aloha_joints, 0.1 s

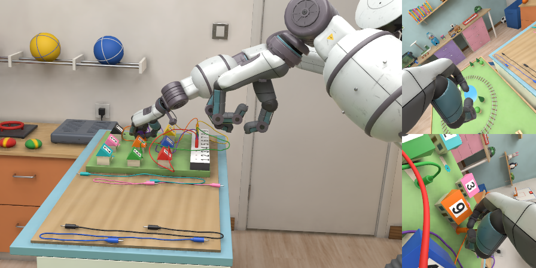R joints 127 54 -122 78 46 -44 37, 897 -564 69, 6 -54 -84, 99 10 1, 0, tips 22 48 133, 29 68 136, 9 54 88. L joints 27 82 38 129 84 -92 34, 518 451 406, 0 0 -100, -100 1 0, 8, tips 24 -39 133, 26 -79 135, 9 -54 93. Torso joints 405. Base. Camera 508 1424 688, 8 -96 -28, -99 -10 5
[0.476, 1.433, 0.666, 2.251, 1.475, -1.612, 0.589, 0.06, 0.024, -0.039, 0.133, 0.026, -0.079, 0.135, 0.009, -0.054, 0.093, 2.215, 0.951, -2.135, 1.368, 0.799, -0.774, 0.645, 0.00, 0.022, 0.048, 0.133, 0.029, 0.068, 0.136, 0.009, 0.054, 0.088, 0.405, 0.000, 0.000, 0.000]

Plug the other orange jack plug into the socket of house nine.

[0.475, 1.446, 0.659, 2.249, 1.477, -1.602, 0.595, 0.06, 0.024, -0.038, 0.133, 0.026, -0.079, 0.135, 0.008, -0.055, 0.092, 2.193, 0.945, -2.137, 1.354, 0.790, -0.762, 0.653, 0.00, 0.026, 0.064, 0.125, 0.030, 0.052, 0.126, 0.009, 0.054, 0.084, 0.405, 0.000, 0.000, 0.000]
